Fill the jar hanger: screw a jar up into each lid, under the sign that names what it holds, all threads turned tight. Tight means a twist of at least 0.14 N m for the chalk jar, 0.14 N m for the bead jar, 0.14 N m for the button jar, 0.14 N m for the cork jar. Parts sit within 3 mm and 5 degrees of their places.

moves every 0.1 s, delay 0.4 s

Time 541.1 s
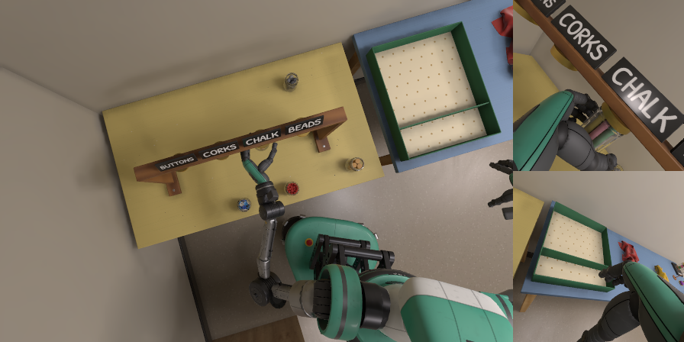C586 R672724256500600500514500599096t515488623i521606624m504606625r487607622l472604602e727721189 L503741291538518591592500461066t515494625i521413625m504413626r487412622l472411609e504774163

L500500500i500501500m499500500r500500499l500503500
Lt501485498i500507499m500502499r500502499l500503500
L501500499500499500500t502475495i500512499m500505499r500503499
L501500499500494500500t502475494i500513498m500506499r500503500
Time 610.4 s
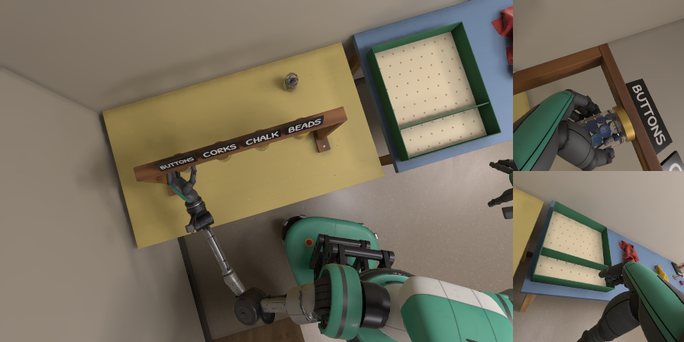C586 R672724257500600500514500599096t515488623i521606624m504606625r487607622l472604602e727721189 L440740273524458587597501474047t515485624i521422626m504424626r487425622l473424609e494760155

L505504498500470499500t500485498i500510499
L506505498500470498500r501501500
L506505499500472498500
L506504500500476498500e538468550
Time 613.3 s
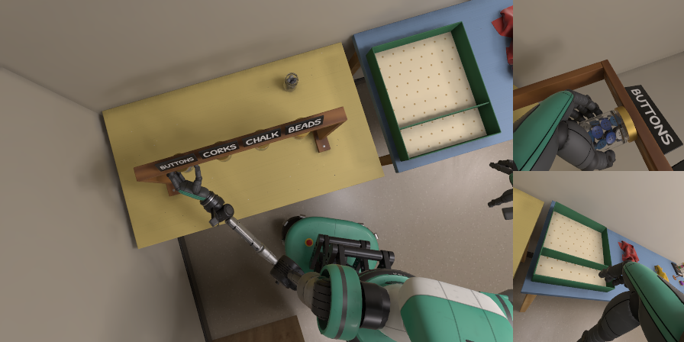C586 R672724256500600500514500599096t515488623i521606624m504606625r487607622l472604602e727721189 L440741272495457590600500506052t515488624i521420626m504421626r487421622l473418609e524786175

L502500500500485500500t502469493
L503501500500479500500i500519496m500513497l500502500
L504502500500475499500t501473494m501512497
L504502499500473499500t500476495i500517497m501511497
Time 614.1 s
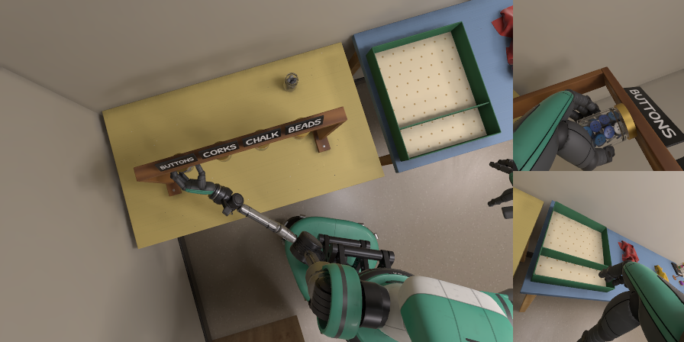C586 R672724257500600500514500599096t515488623i521606624m504606625r487607622l472604602e727721189 L440740274469457585594501534046t517483624i521420626m504423626r487423622l473427609e547786202

L504501494501489500500t498489498i500511498r501502500
hold
Li500510499
L503500494500498499500t498486498i500511499
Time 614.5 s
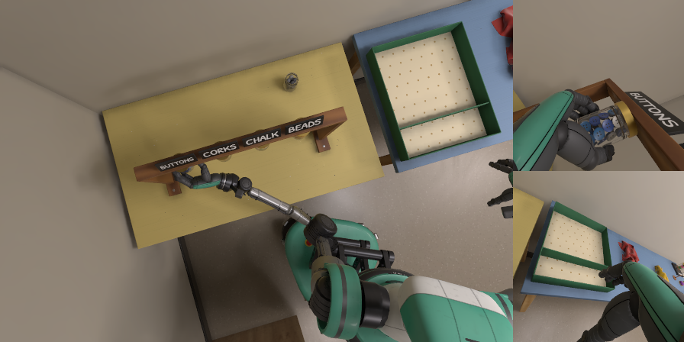C586 R672724257500600500514500599096t515488623i521606624m504606625r487607622l472604602e727721189 L440740275445458572579501561045t517482624i521420626m504423627r487424621l473427609e556778216

hold
hold
L504501495t499493499i500505499m501503499r500501500
L504502494t500500499i500499500m500500501r500501500e502503496
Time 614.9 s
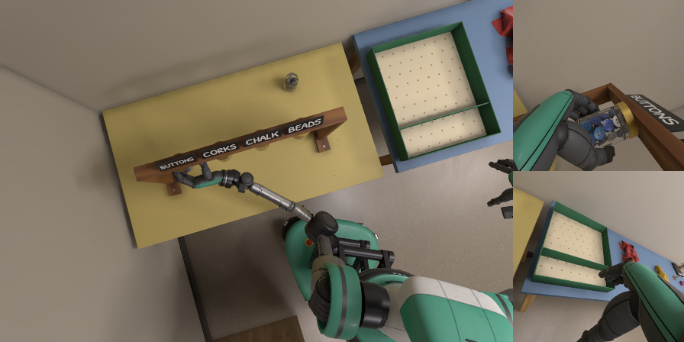C586 R672724257500600500514500599096t515488623i521606624m504606625r487607622l472604602e727721189 L440741274440457567575500567046t517483624i521420626m503423627r487424622l473427609e557777218

L505502494t500501500m500499500r500499500l500499500e502505494
L504503495t500501500i500499500m500499500r500499500l500498500e501505494
L502505498t500501500i500498500m500498499r500498500l500497500e499504494
L501509499t500502500i500497500m500498499r500498499l500496500e496505492
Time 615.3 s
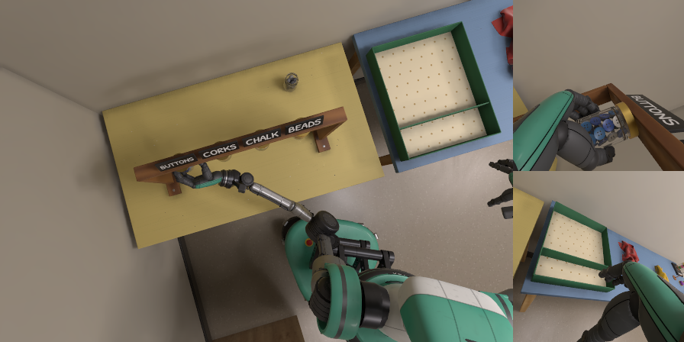C586 R672724257500600500514500599096t515488623i521606624m504606625r487607622l472604602e727721189 L440741274440458568574500567047t517484624i521420626m503422627r487424622l473427609e557777218

L500515498t499508500i500492500m500491499r500493499l500487500e493509487
L499520497t499512500i500488499m500486498r500485499l501485499e490512482
L497524491t499512500i500489499m500487498r500486500l501487498e488514475
L497525484t499507500i500495499m500494499r500492500e487515469
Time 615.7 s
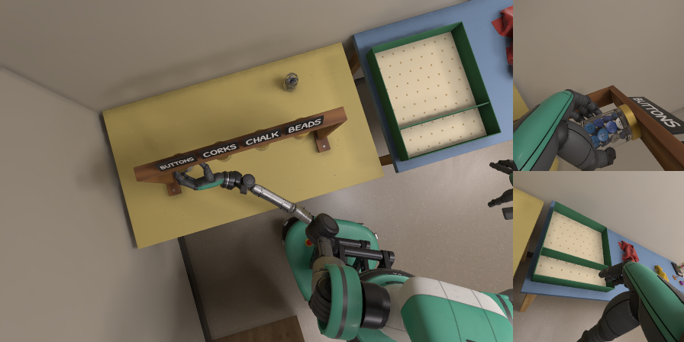C586 R672724256500600500514500599096t515488623i521606624m504606625r487607622l472604602e727721189 L441742272439458567574500568053t517487624i521418626m504419627r487421623l472425609e557779216

L496524474i500499500l499495498e488516462
L495521466500501500500e490515457
L495513457e491513451
L495506451500502500500e490510445
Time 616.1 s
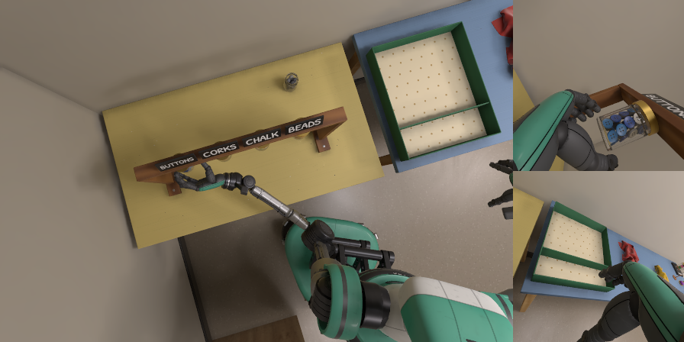C586 R672724256500600500514500599096t515488623i521606624m504606625r487607622l472604602e727721189 L441750271439458567574500568076t516498624i521407625m503406625r487407622l473409608e554783208

L496501450l500501501e490506443
L496497453500501501500m501501500l501500500e488501444
L497495461500501501500e490497453
L498494469e494495463
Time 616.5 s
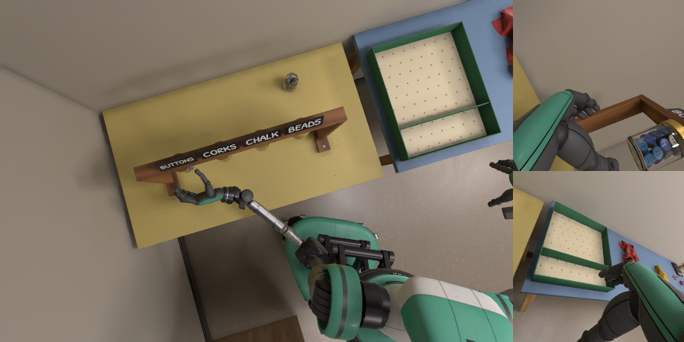C586 R672724256500600500514500599096t515488623i521606624m504606625r487607622l472604602e727721189 L438759254439458567574500567080t515501624i521405625m503405625r487405622l472404607e548791184

L499495478e496495474
L499497485l499500500e496496482
L500498493
L500499498
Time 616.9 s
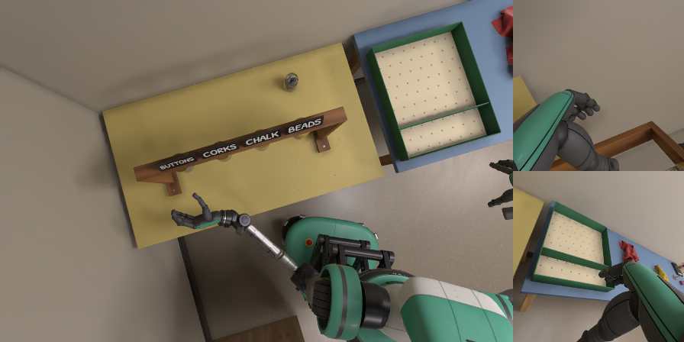C586 R672724256500600500514500599096t515488623i521606624m504606625r487607622l472604602e727721189 L437759237441458569576500565080t515501624i521405625m504406625r487405622l473405607e544791167

Ll500501500
hold
Ll501501501
hold
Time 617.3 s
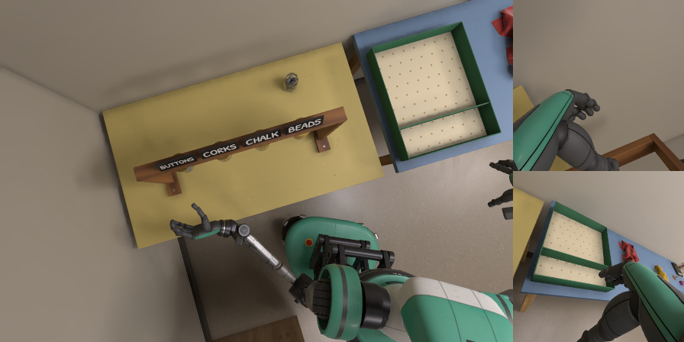C586 R672724256500600500514500599096t515488623i521606624m504606625r487607622l472604602e727721189 L437757230441458569576500565080t515501624i521405625m504406625r487405622l472404607e543789159

hold
Ll500499500
hold
hold
hold
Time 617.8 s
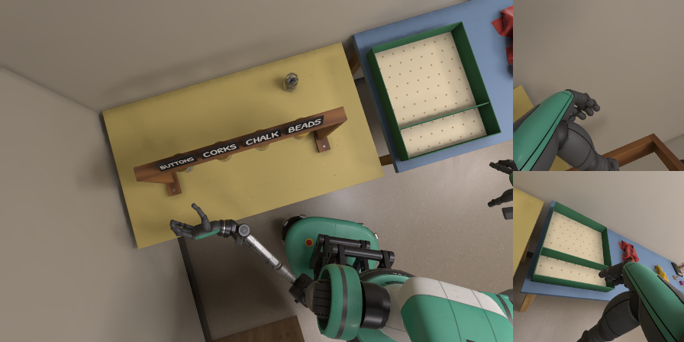C586 R672724256500600500514500599096t515488623i521606624m504606625r487607622l472604602e727721189 L437757230441458569576500565080t515501624i521405625m504406625r487405622l473405607e543789159

hold
hold
hold
hold
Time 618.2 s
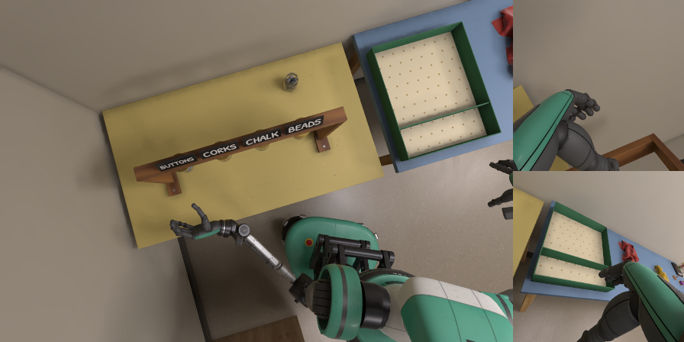C586 R672724256500600500514500599096t515488623i521606624m504606625r487607622l472604602e727721189 L437757230441458569576500565080t515501624i521405625m504406625r487405622l473406607e543789159

hold
hold
hold
hold
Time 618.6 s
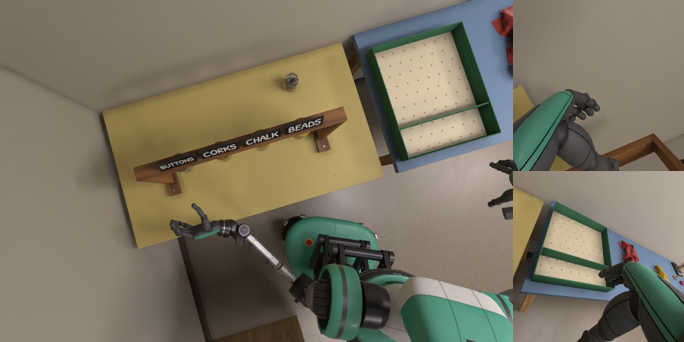C586 R672724256500600500514500599096t515488623i521606624m504606625r487607622l472604602e727721189 L437757230441458569576500565080t515501624i521405625m504406625r487405622l473406607e543789159

done
